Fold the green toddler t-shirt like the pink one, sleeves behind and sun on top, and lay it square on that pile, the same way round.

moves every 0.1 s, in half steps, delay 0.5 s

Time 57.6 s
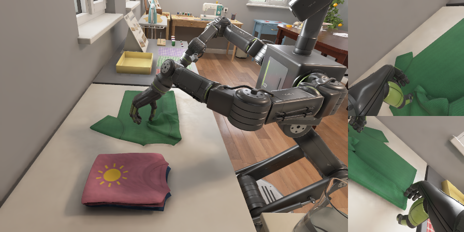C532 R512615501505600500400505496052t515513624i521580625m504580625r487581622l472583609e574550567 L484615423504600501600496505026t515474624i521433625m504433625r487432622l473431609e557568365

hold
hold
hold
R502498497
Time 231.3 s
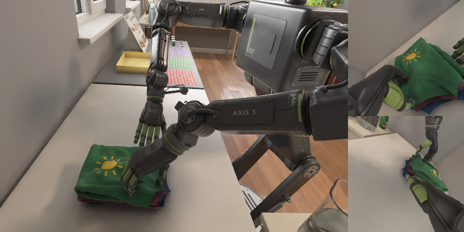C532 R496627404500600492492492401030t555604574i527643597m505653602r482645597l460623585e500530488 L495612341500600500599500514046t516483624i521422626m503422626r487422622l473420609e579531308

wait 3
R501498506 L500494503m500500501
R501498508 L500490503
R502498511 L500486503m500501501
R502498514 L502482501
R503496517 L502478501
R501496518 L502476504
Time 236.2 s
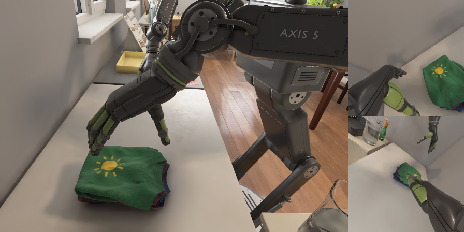C532 R493591428500600492492492401030t555604574i527643597m505653602r482645597l460623585e512496510 L491566324500600500599500514096t515513623i521397625m504394625r487393622l472396603e589514306

hold
R502498501
hold
hold
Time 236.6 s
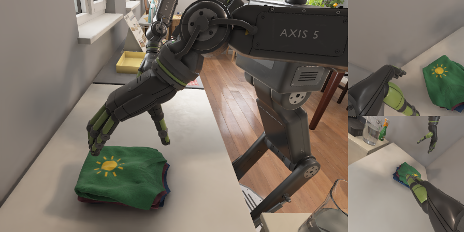C532 R493591428500600492492492401030t555604574i527643597m505653602r482645597l460623585e512496510 L491566324500600500599500514096t515513623i521397625m504394625r487393622l472396603e589514306

hold
hold
hold
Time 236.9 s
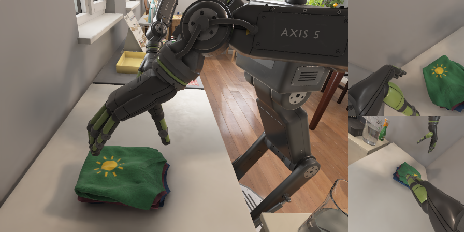C532 R493591428500600492492492401030t555604574i527643597m505653602r482645597l460623585e512496510 L491566324500600500599500514096t515513623i521397625m504394625r487393622l472396603e589514306

hold
hold
hold
hold
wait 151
done
